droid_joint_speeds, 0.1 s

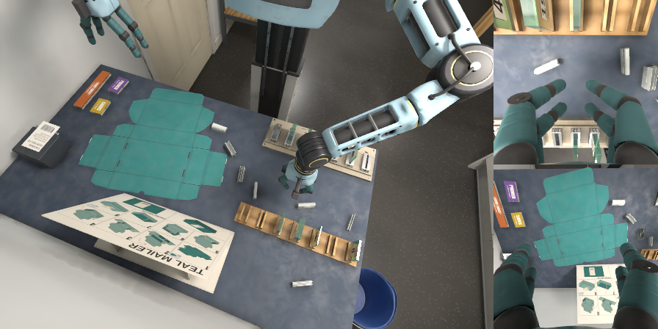R joints 92 93 -79 132 99 -100 -50, 333 -340 410, 0 0 -100, 0 100 0, 112, tips 19 -66 131, 19 66 131, -19 66 131, -19 -66 131. L joints 71 49 -106 99 -109 63 -33, 422 214 127, -1 0 -100, -1 -100 0, 25, tips 19 20 131, 19 -20 131, -19 -20 131, -19 21 131. Torso joints 882. Base. Camera 736 155 830, -41 -14 -90, -35 94 2

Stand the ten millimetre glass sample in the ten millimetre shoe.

[0.00, 0.01, 0.00, 0.01, 0.00, 0.00, 0.00, 0.00, 0.000, 0.000, 0.000, 0.000, 0.000, 0.000, 0.000, 0.000, 0.000, 0.000, 0.000, 0.000, 0.00, -0.54, 0.22, -1.10, 0.43, 0.08, -0.65, 0.78, 0.000, 0.000, 0.000, 0.000, 0.000, 0.000, 0.000, 0.000, 0.000, 0.000, 0.000, 0.000, 0.000, 0.000, 0.000, 0.00]
